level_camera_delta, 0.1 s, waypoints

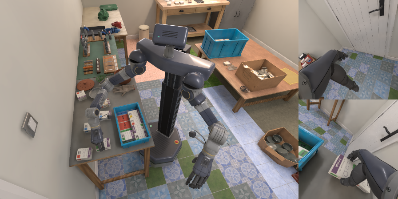R -310 993 485, 0 100 0, 25 0 -97, 66, tips 15 6 124, 24 87 125, 6 88 125, -9 41 58, -21 40 52. L 220 805 244, -18 98 1, 40 7 91, 96, tips 15 12 123, 21 -106 124, 4 -106 125, -13 -107 122, -28 -104 102. Base. Camera 1070, 1 74 67, 100 -1 0

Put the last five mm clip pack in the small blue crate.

R519469524501500501486t501518499i500490500m500491499r500500500l500500500 L500500501500500500500 B499500500
